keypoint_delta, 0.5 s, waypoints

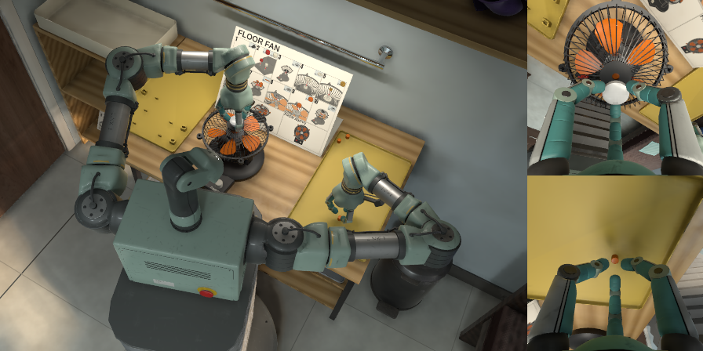R 305 1337 740, 0 100 0, -76 0 -65, 21, tips 0 -19 147, 16 9 146, -16 9 146. L -25 1167 951, -1 100 0, 76 1 65, 35, tips 0 27 146, 22 -12 146, -22 -12 146. Base. Camera 2167, 4 84 54, 100 -5 0

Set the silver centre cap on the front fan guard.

R500500500504500503497500497t500500499i500501500m500500500 L502501500488500490511500509t500491496i490507496m510507496 B500500500
